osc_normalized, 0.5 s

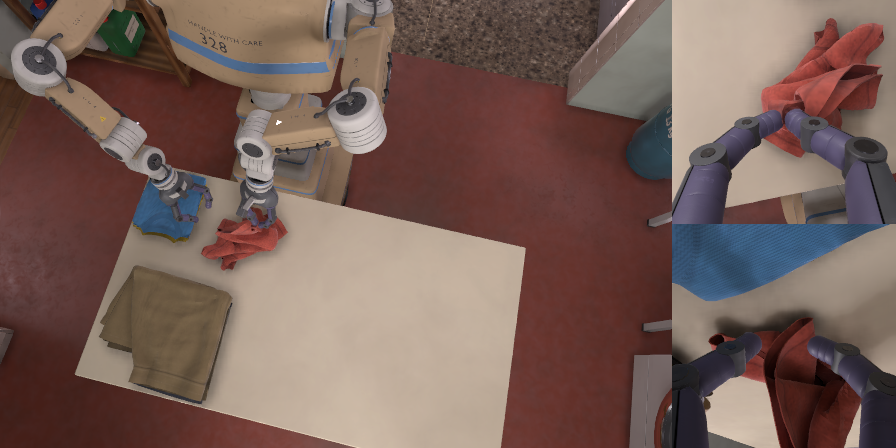R 434 -69 82, 16 35 -92, -90 43 1, 33, tips 0 -25 146, 0 25 146. L 447 113 171, 36 -6 -93, -17 -98 0, 0, tips 0 9 146, 0 -8 147. Base. Camera 710 370 1263, -27 -6 -96, -24 97 0

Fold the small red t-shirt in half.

[-0.014, 0.065, -0.232, 0.004, -0.007, 0.475, 0.48, 0.000, 0.000, 0.000, 0.000, 0.000, 0.000, 0.000, -0.002, 0.000, 0.000, 0.000, 0.000, 1.00, 0.000, 0.000, 0.000, 0.000, 0.000, 0.000, 0.000, 0.000, 0.000]
